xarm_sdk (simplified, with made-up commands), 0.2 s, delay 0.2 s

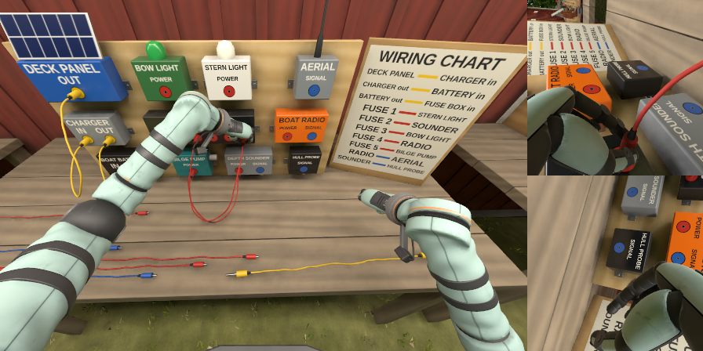R 469 -296 153, 50 -50 -71, 71 70 0, 12, tips 13 22 104, 13 57 105, 5 37 63. L 658 61 225, 64 2 -77, -3 100 0, 2, tips 15 -28 104, 19 -48 106, 6 -38 53. Base. Head 0 36. Camera 151 0 561, 72 0 -70, 0 -100 0
right.set_servo_cartesian([469.1, -296.4, 152.6, 179.8, 44.8, 134.6])
right.set_gripper_position(125)
right.move_thumb(12.5, 22.3, 104.3)
right.move_index(13.0, 56.8, 104.8)
right.move_middle(5.1, 36.6, 62.6)
left.set_servo_cartesian([657.7, 60.7, 225.1, 180.0, 40.0, -178.1])
left.set_gripper_position(26)
left.move_thumb(14.7, -27.9, 104.0)
left.move_index(18.9, -47.9, 105.6)
left.move_middle(5.6, -38.1, 52.6)
base.move(0.0, 0.0, 0.0)
head.move(-0.1, 36.1)

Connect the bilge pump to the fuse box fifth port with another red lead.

right.set_servo_cartesian([469.8, -296.7, 152.1, 179.8, 44.7, 134.6])
right.set_gripper_position(123)
right.move_thumb(12.9, 22.4, 104.3)
right.move_index(12.8, 56.4, 104.7)
right.move_middle(5.0, 37.0, 62.0)
left.set_servo_cartesian([660.4, 59.1, 226.0, 179.9, 39.9, -178.3])
left.set_gripper_position(0)
left.move_thumb(14.9, -47.2, 96.1)
left.move_index(16.3, -29.9, 97.2)
left.move_middle(5.6, -38.1, 52.5)
base.move(0.1, 0.1, 0.0)
head.move(-0.3, 36.0)
